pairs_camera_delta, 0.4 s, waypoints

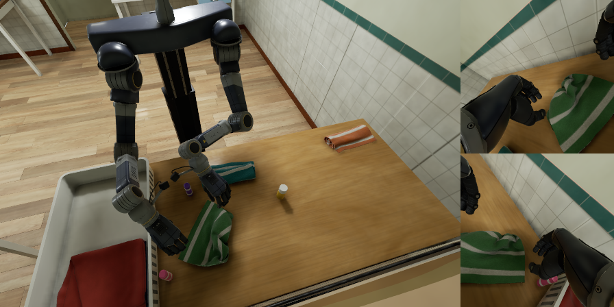R -177 303 728, 19 62 76, 74 41 -53, 23, tips 15 28 124, 21 66 125, 4 66 125, -13 66 122, -27 69 109. L -55 192 811, 8 73 68, -74 -42 53, 24, tips 15 -28 125, 21 -66 126, 4 -66 126, -12 -66 122, -27 -69 110. Base. Camera 1733, -1 -59 -80

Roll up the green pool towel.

R: position x=-2 y=+1 z=+0 rotation rx=+0.0 ry=+0.1 rz=-0.1 grip=+1 thumb thumb_x=+0 thumb_y=+0 thumb_z=-1 index index_x=+0 index_y=+0 index_z=+0 middle middle_x=+0 middle_y=+0 middle_z=+0 ring ring_x=+0 ring_y=+1 ring_z=+0 little little_x=+0 little_y=+1 little_z=+0 | L: position x=-2 y=+1 z=-1 rotation rx=+0.0 ry=+0.1 rz=-0.1 grip=-1 thumb thumb_x=+0 thumb_y=+0 thumb_z=+0 index index_x=+0 index_y=+0 index_z=+0 middle middle_x=+0 middle_y=-1 middle_z=-1 ring ring_x=+0 ring_y=+0 ring_z=+0 little little_x=+0 little_y=-1 little_z=+0 | base forward=-21 left=-108 turn_left=+10.0
